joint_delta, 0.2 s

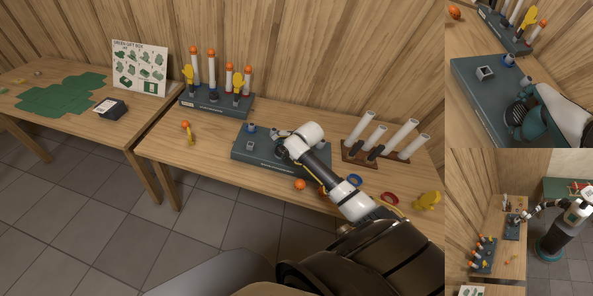R joints -2 46 97 28 -60 31, 447 -496 98, 1 1 -100, 93 -36 0, 51, tips 13 15 124, 25 78 125, 8 83 126, -10 42 56, -22 41 51. Torso joints 420. Base. Head -25 48. Camera 66 -37 721, 60 -28 -75, -42 -91 0

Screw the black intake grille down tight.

R488557480663564312484t506516498i497491498m498484497r500500499l500501499 B500500499
